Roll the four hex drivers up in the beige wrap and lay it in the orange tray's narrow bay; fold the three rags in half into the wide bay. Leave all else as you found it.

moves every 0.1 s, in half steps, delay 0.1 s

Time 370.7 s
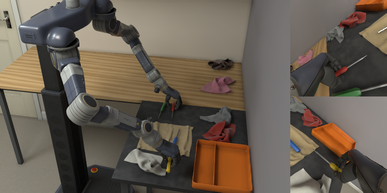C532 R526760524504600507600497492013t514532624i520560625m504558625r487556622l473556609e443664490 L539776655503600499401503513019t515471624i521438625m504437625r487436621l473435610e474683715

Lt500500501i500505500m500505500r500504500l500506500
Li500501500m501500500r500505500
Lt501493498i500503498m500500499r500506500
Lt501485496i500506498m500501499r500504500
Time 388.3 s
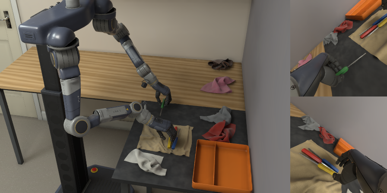C532 R526765573529596498594471483029t515525625i521568626m504568625r488569621l472571609e424713530 L524768653503600499404503526013t516469624i522441625m504442625r487443622l472445609e460682721

R501488440507492515500 L502492468500500498500
R501488440507492515500 L505494464498500494500
R501490440505490514500 L505496454497500488500
R501490438503490512500 L506496444497498484500
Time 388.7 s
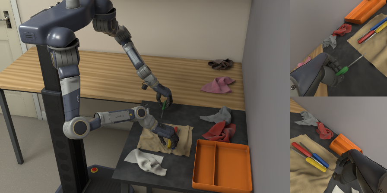C532 R526763560517598504598483488028t515525625i521568626m504568625r488569621l472571609e427706516 L525767646505600499404505526013t516469624i522441625m504442625r487443622l472445609e462686718

R503492434505488510500e525434434 L509496436495498482500
R503494436505488510500e529428436 L509498436493498481500
R501496460 L505500460497498488500
R499498488500498502500 L499498486
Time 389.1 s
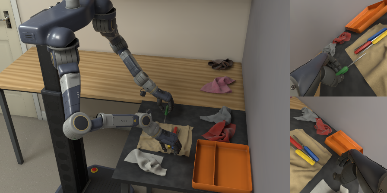C532 R527762544508599508600492497028t515525625i521568626m504568625r488569621l472571609e432692502 L528767632519598495405519524013t516469624i522441625m504442625r487443622l472445609e458698709

R498498502 L498498500
R498498504500500500500
hold
hold
